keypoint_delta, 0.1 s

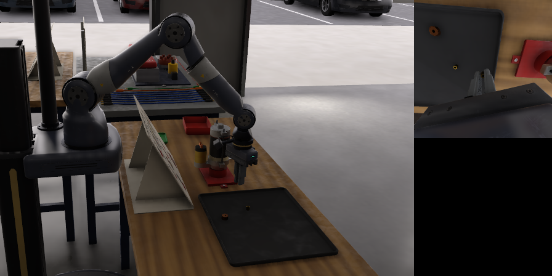R 139 709 1441, -1 100 0, -57 0 82, 9. Base. Camera 783, 2 36 93, 100 -4 0

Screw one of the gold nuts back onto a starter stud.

R494460515500500514500500489 B500500500
